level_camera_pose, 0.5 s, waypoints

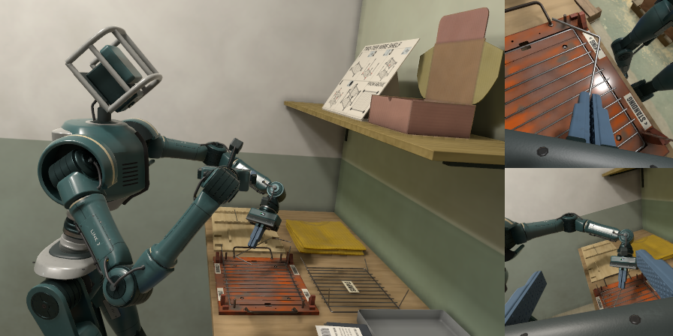R -38 249 1061, 4 9 99, 100 0 -4, 110. L 49 560 1354, -35 76 -54, -84 0 54, 2. Base. Camera 691, 2 21 98, 100 -9 0
R491562515504509599600500496110 L512640589465576446416500554002 B500500500

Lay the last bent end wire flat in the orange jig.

L512640589465576446416500554000 B504574376
